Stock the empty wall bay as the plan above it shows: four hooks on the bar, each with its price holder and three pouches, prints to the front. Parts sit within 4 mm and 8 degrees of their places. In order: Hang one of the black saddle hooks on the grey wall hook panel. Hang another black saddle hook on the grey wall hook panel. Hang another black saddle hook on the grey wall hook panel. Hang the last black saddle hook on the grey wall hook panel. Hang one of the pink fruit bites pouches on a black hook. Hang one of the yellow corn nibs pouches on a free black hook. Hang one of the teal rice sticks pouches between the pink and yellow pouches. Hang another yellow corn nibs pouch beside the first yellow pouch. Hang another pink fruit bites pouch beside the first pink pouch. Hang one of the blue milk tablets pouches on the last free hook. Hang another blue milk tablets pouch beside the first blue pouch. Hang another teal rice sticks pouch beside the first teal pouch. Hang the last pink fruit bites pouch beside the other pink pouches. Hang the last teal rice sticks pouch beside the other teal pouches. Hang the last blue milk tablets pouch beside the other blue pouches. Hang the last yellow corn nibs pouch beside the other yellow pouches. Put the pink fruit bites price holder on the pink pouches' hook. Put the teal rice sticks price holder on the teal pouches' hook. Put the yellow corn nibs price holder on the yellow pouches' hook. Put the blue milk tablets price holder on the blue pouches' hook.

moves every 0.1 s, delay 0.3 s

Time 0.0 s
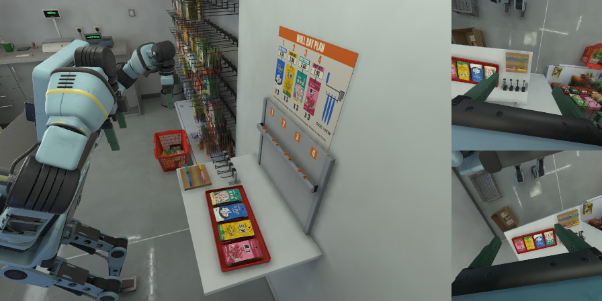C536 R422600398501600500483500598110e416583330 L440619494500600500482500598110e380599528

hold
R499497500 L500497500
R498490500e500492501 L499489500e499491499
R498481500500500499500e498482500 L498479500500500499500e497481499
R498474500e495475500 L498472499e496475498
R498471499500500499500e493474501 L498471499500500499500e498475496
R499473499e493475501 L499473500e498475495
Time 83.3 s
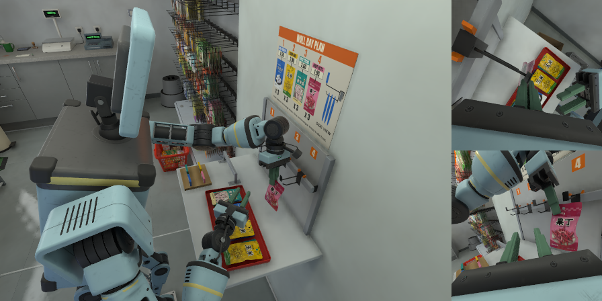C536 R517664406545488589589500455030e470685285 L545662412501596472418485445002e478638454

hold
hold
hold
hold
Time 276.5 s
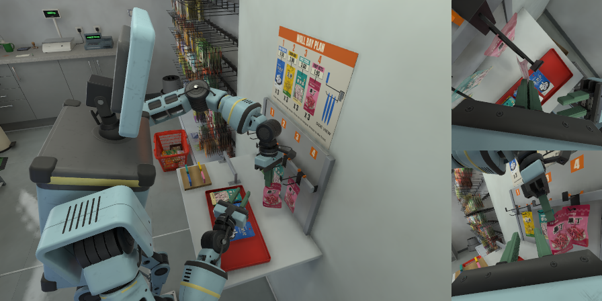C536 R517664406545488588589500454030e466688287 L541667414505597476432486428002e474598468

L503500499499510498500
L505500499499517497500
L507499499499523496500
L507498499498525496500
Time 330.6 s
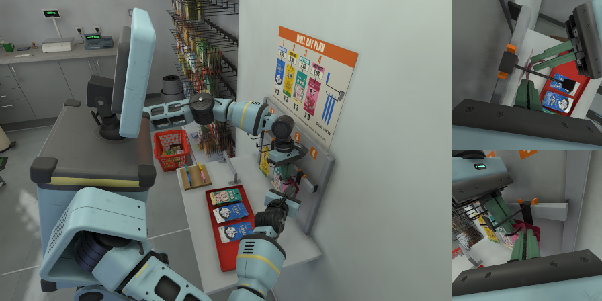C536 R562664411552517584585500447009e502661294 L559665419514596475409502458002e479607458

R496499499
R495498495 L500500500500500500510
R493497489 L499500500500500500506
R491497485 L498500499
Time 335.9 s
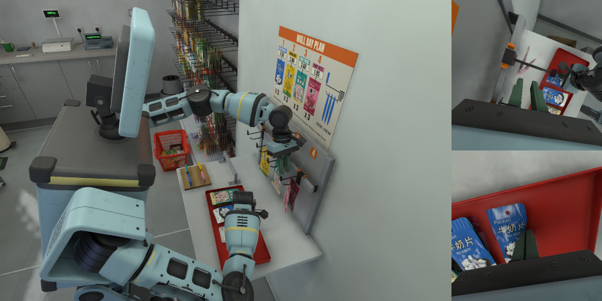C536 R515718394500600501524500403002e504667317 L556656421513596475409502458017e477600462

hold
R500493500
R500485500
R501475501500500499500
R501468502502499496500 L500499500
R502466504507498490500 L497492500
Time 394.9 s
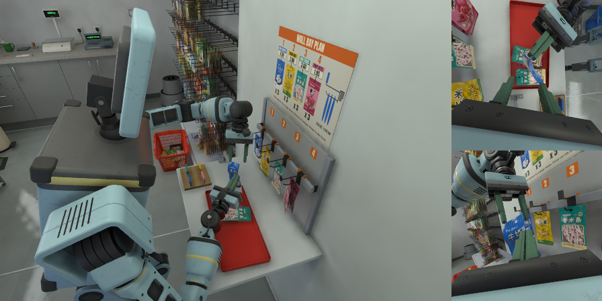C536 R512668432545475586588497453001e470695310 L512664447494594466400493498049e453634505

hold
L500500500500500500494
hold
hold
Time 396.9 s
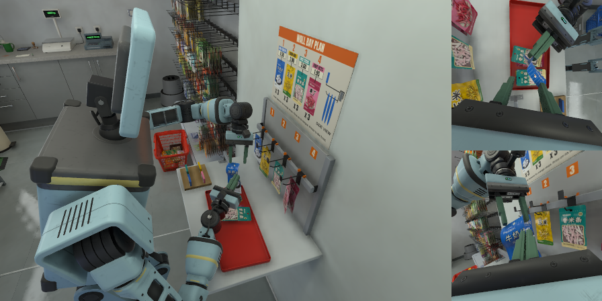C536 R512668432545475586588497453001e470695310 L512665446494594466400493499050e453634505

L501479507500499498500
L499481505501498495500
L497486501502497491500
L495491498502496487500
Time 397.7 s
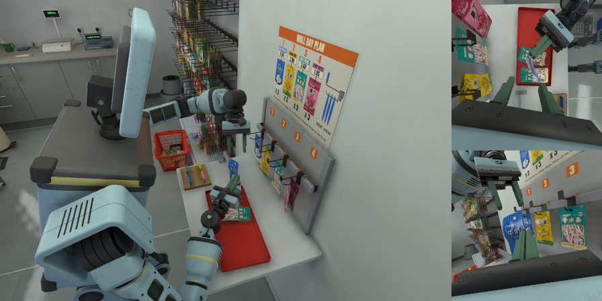C536 R512668432545474586588497453001e470695310 L511653449508594468400506494050e450630509

L493494495503494484500
L493494496503495484500
L494495497502496486500
L495496497501496490500e491498505
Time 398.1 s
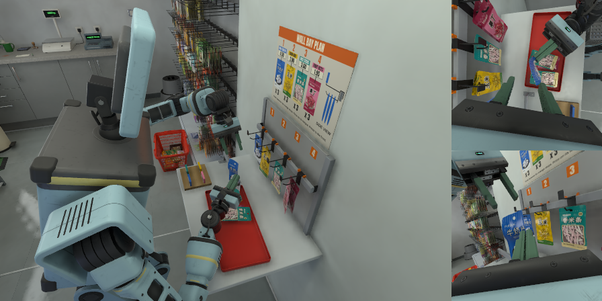C536 R512668432545475586588497453001e470695310 L508651447533591473406530486050e442630514

L497498498500498495500
L499499499500500498500
L500501500500500500500
hold
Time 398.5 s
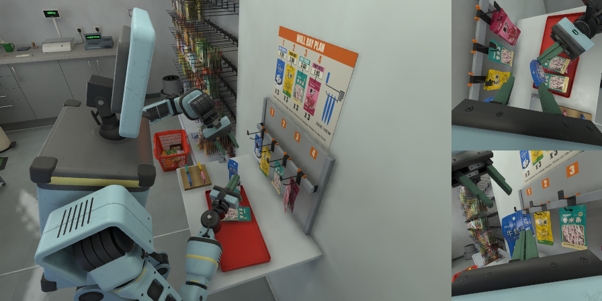C536 R512668432545475586588497453001e470695310 L506648446552583479415549481050e438630517

hold
hold
hold
hold
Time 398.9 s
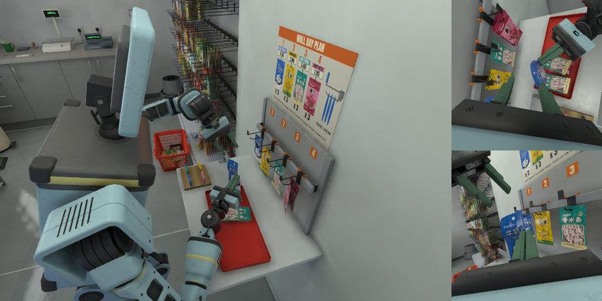C536 R512668432545475586588497453001e470695310 L505648446554582480416551481050e437630517

hold
hold
hold
hold
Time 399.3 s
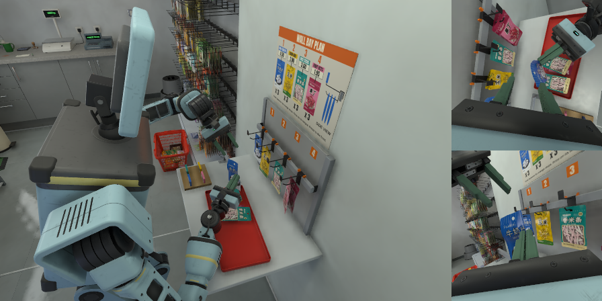C536 R512668432545475586588497453001e470695310 L505648446554582480416551481050e437630517

hold
hold
hold
hold
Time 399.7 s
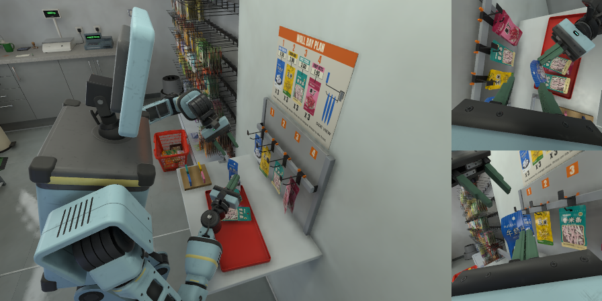C536 R512668432545475586588497453001e470695310 L505648445554582480416551481050e437630517

hold
hold
hold
hold
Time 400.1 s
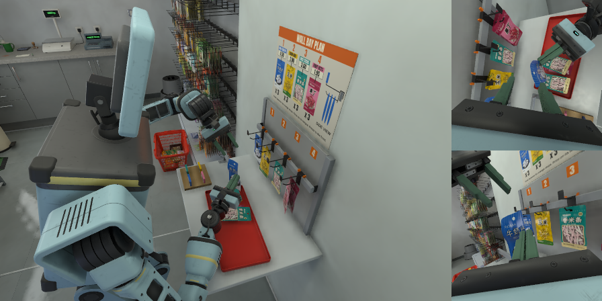C536 R512668432545475586588497453001e470695310 L505648445554582480416551481050e437630517

hold
hold
hold
hold
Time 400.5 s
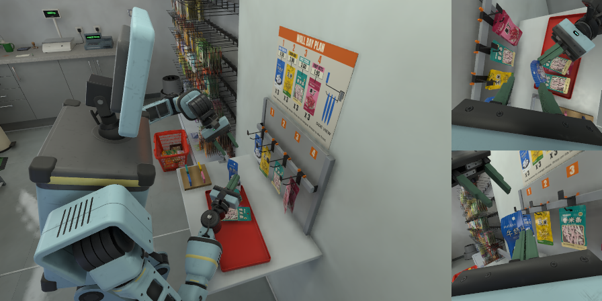C536 R512668432545475586588497453001e470695310 L505648445554582480416551481050e437630517

hold
hold
hold
hold
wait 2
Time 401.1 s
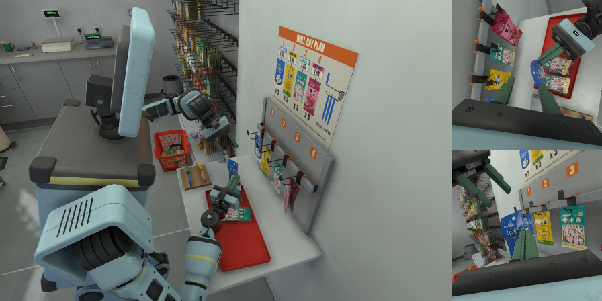C536 R512668432545475586588497453001e470695310 L505648445554582480416551481050e437630517

hold
hold
R499500500502503499500 L500501501499500503500
R499501501503507497500 L501503501499500507500
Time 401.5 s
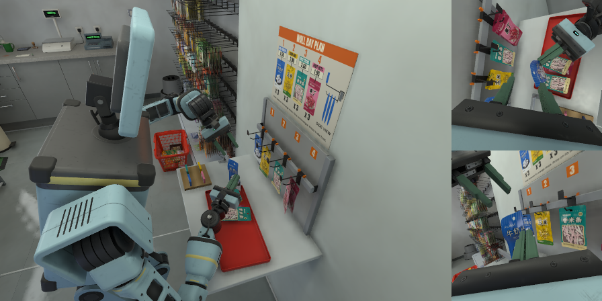C536 R512668432545475586588497453001e470695310 L505648445554582480416551481050e437630517

R499503502504512496500e470515519 L502505503498501511500
R499502502506515495500e477511521 L503506504497501515500
R498502503508517494500 L503506504496501517500
R497501502508517493500 L503506504496501517500
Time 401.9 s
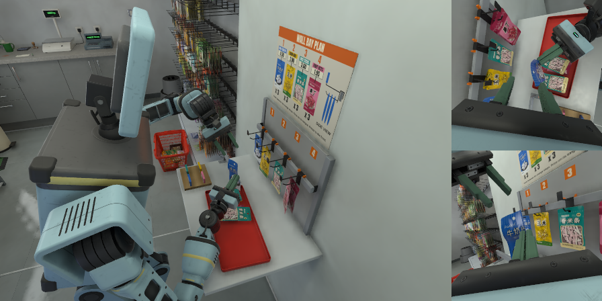C536 R512668432547473584586496450001e464697313 L505649446551583479414548480050e438630517

R497501502508517493500 L502507504496501517500
R497501501508516494500 L502506504497501517500
R497501501506513495500 L502506503497501517500
R498501501504509497500 L502507503497501516500
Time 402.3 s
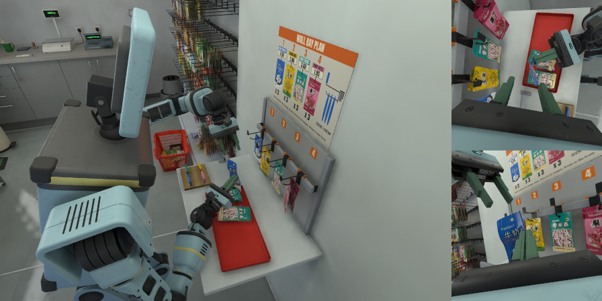C536 R512669433562461568573496431001e456701322 L506651447531591474406527480050e443630514

R500500500502505499500 L502511501497500513500
R500500500 L501515498498500509500
L500519494
L499522493
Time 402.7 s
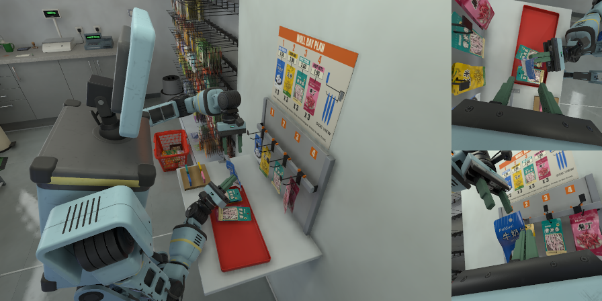C536 R510669433571449548555499417001e453701331 L507654449504595468402498481050e448630510

L499519494
L499513495500500500460
L500506497500500500460
L500502499500500500467
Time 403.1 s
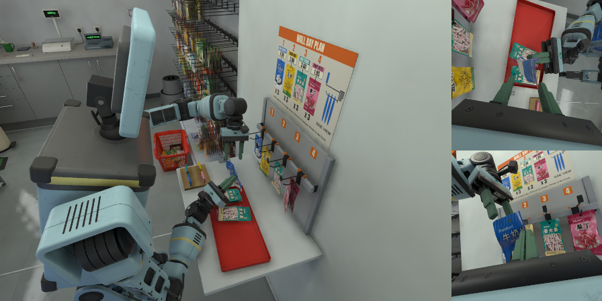C536 R510669433572449547554499416001e453701332 L508662447496594466402489481050e450634508

hold
hold
hold
hold
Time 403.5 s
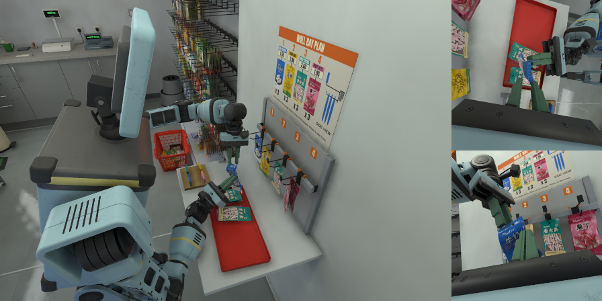C536 R510669433572449547554499416001e453701332 L507666446496594466402489481012e450636508

hold
hold
hold
hold
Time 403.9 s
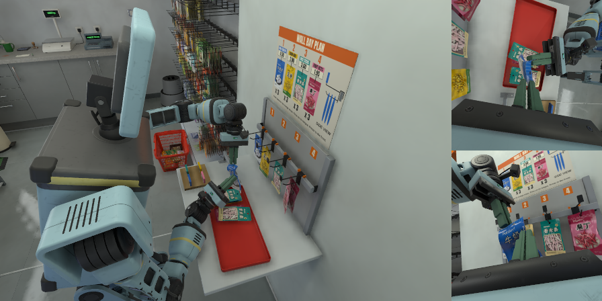C536 R510670433572449547554499416001e453701332 L507666446496594466402489481005e450636508

hold
hold
hold
hold
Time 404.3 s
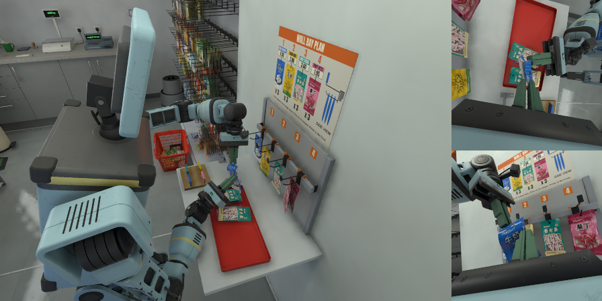C536 R510670433572449547554499416001e453701332 L507666446496594466402489481005e450636508

hold
hold
hold
hold
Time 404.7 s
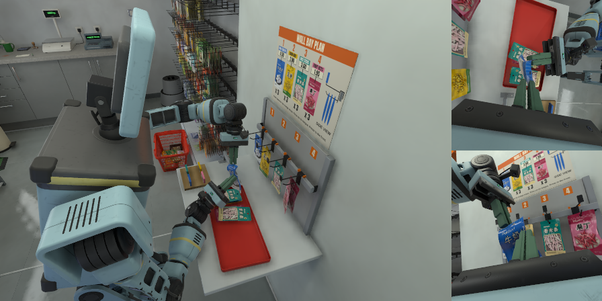C536 R510670433572449547554499416001e453701332 L507666446496594466402489481005e450636508

hold
hold
hold
hold
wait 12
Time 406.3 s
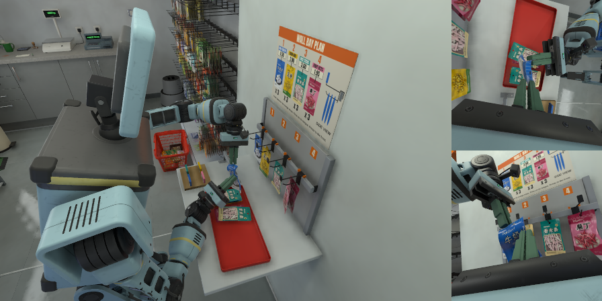C536 R510670433572449547554499416001e453701332 L507666446496594466402489481005e450636508

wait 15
L500500500500500500495
hold
hold
hold
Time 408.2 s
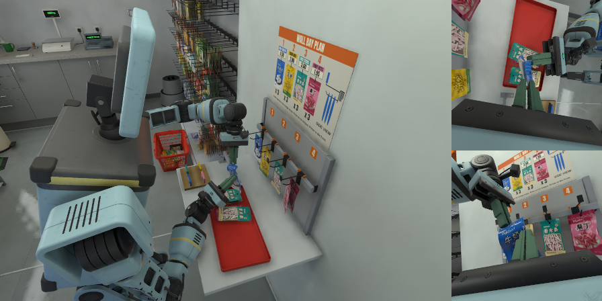C536 R510670433572449547554499416001e453701332 L507666446496594466402489481005e450636508

hold
hold
hold
hold
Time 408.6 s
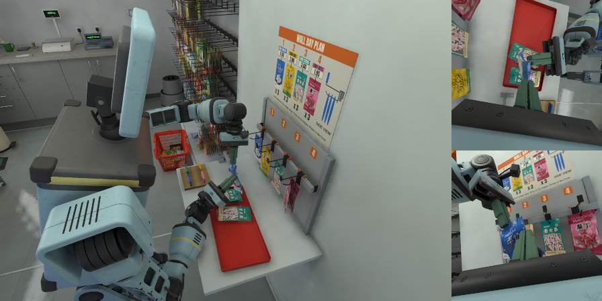C536 R510670433572449547554499416001e453701332 L507666446496594466402489481002e450636508

hold
R500500500500500500529
R499500499 L501500501
R496502498 L501500505500498500500
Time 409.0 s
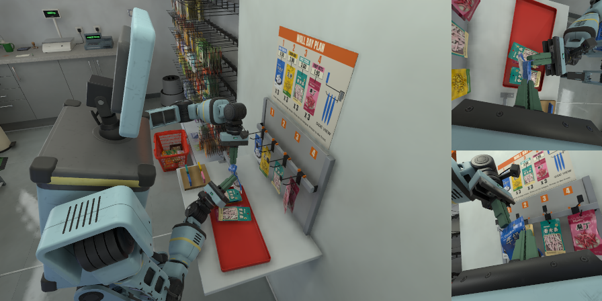C536 R510670433572449547554499416001e453701332 L507666446496594466402489481001e450636508

R492505496 L500500511501497500500
R487508495497497503500 L499500521501494501500e490495509
R483508498493493507500 L500500529501492502500e486494512
R483505511490489511500 L500500535502490502500
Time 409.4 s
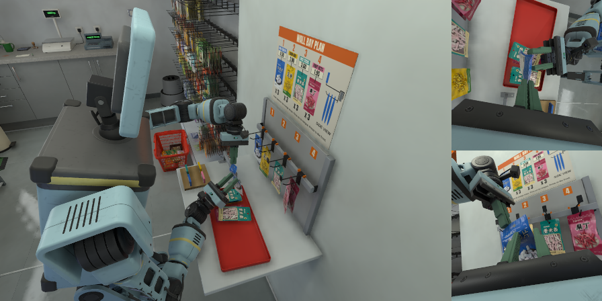C536 R509670433572449547554499416030e452702331 L508666447496594466403489480001e450635508

R484500525488485513500 L500500537502489502500
R486495534490485511500 L501500539502488502500
R488492537493487508500e490498526 L502501540503488502500
R491491541494489506500 L504501540503487502500
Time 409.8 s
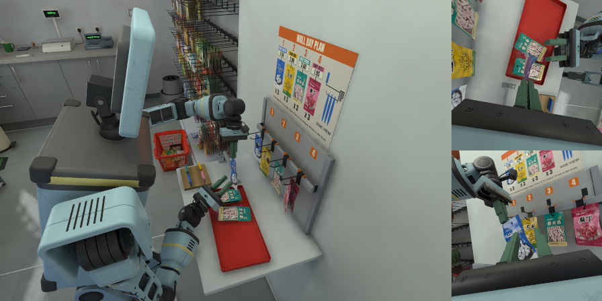C536 R503673433572461558562497421030e445703327 L507666458498595468406487469001e444634512

R492492544495489505500 L509500540503484502500
R493492546496490504500 L512501538503483502500
R493492547497491504500 L515501532503483501500
R493492547497491503500 L514501524502486501500
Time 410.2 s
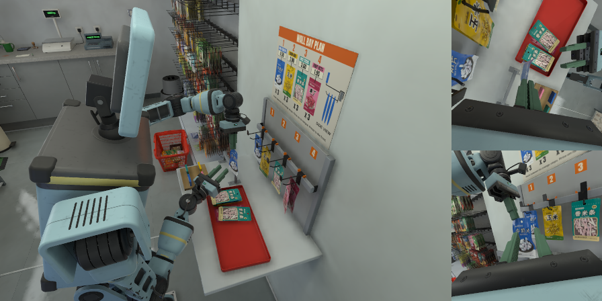C536 R498670449562478575576497436030e441702337 L508666475501596471413486452001e438632517

R494492546498492503500e534481531 L512500515501490501500
R495493540498493503500e536479527 L508500508501494501500
R497495529499495502500e531480519 L504500503501497500500
R498497518499497501500e521486511
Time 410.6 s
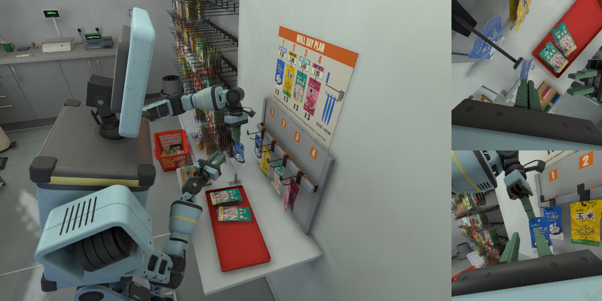C536 R495666470552485584585499447030e454697350 L514666489505597475428486432001e438631517

L500500500
hold
hold
hold
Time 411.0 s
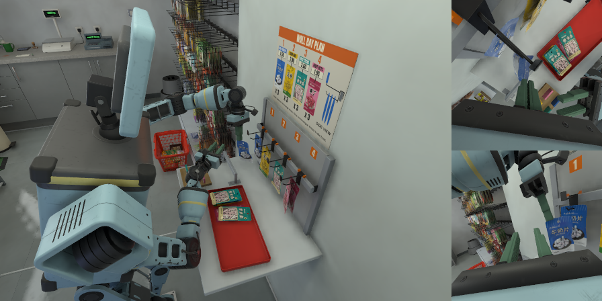C536 R493663483546487588589500454030e466689359 L516666491506597476432486428002e439630516

hold
hold
hold
hold
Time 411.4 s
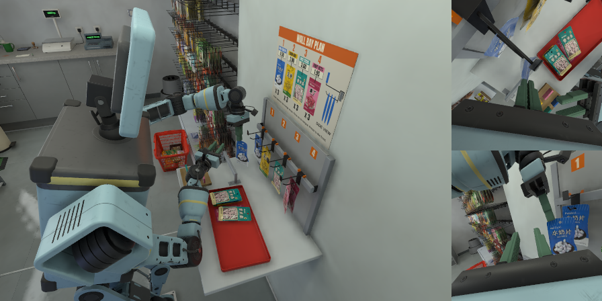C536 R492664483545488588589500454030e467689359 L516666491506597476432486428001e439630516

hold
hold
hold
hold
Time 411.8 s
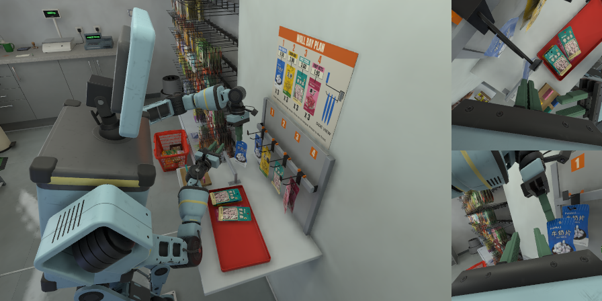C536 R492664483545488588589500454030e467689359 L516666491506597476432486428001e439630516

hold
hold
hold
hold
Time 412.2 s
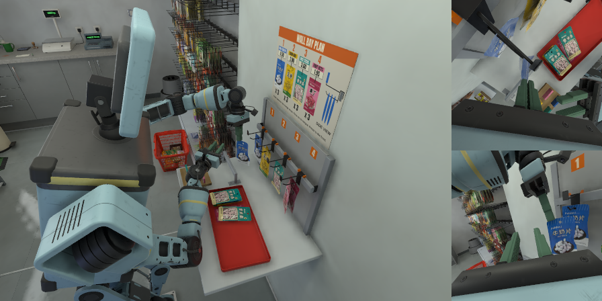C536 R492664483545488588589500454030e467689359 L516666491506597476432486428001e439630516

hold
hold
hold
hold
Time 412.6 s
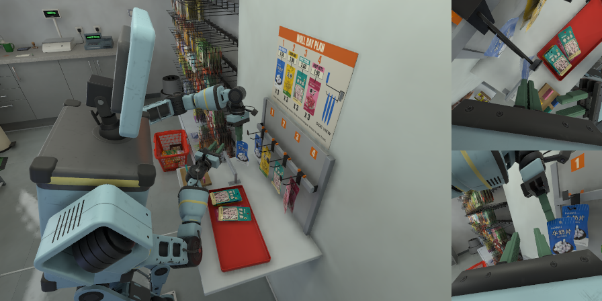C536 R492664483545488588589500454030e467689359 L516666491506597476432486428001e439630516

hold
hold
L500499500
L502496499499503501500
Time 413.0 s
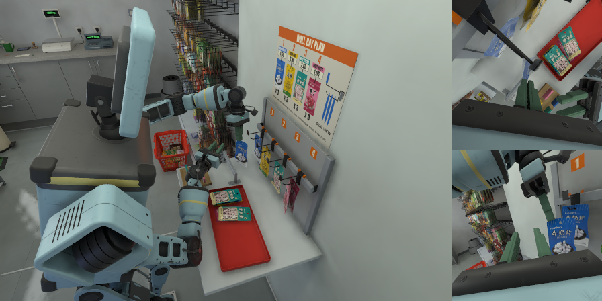C536 R492664483545488588589500454030e467689359 L516666491506597476432486428001e439630516

L505492498498505501500
L509488498498509502500
L512484497497511503500
L512484498497511503500
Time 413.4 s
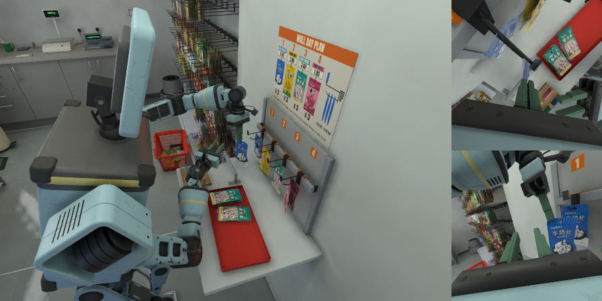C536 R492664483545488588589500454030e467689359 L516666491505597476431486428001e440630516

L511487499498509502500
L508492500499505501500
L505497501500502501500
L503499501
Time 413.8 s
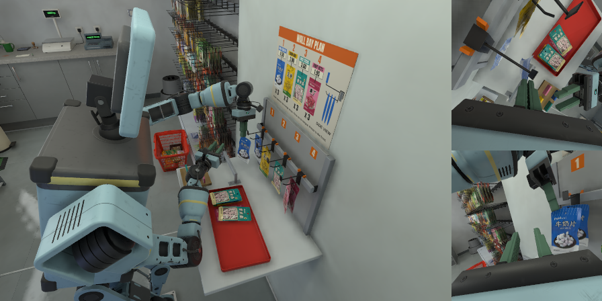C536 R492664483545488588589500454030e467689359 L521660490497596471422480441001e448627511

hold
L500500500
hold
hold
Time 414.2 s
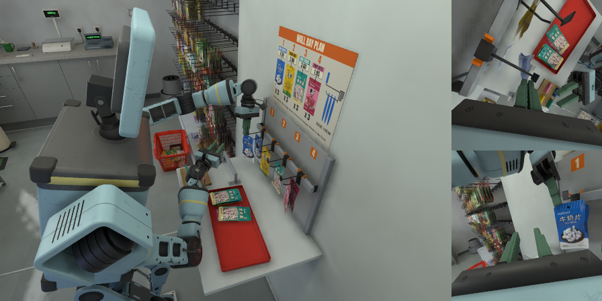C536 R492664483545488588589500454030e467689359 L523658491495595471420478445001e452624508

hold
hold
hold
hold
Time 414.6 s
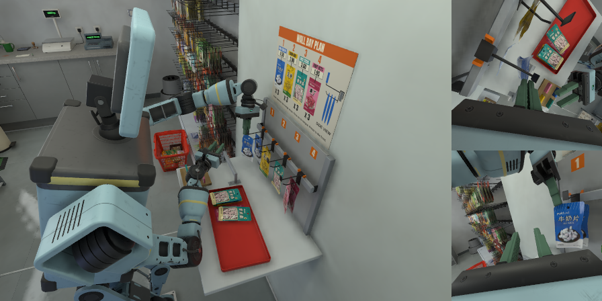C536 R492664483545488588589500454030e467689359 L523658491495595471420478445001e452624508

hold
hold
hold
hold
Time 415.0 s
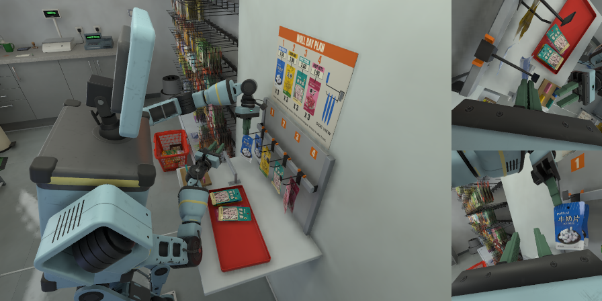C536 R492664483545488588589500454030e467689359 L523658491495595471420478445001e452624508

L501500501
L502500502
L503501502
L503501503
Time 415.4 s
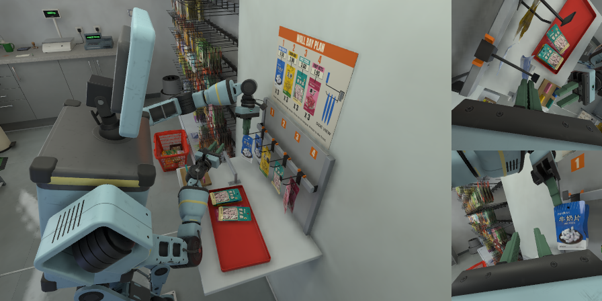C536 R492664483545488588589500454030e467689359 L523658491495595471420478445001e452624508

L503501503
L503501502
L504502501
L504502501
